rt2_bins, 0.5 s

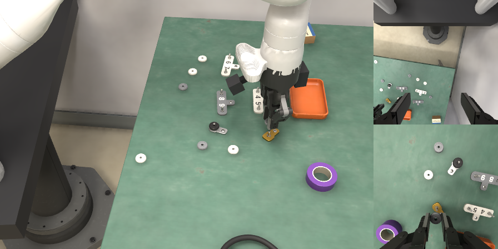R 715 -343 74, 0 -1 -100, -15 99 -1, 21. L 460 1 323, 0 0 -100, 0 100 0, 85. Camera 543 -953 730, 0 67 -74, 100 -3 -3

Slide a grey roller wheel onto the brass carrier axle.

0 129 130 127 128 128 130 220 128 128 128 128 128 128 0
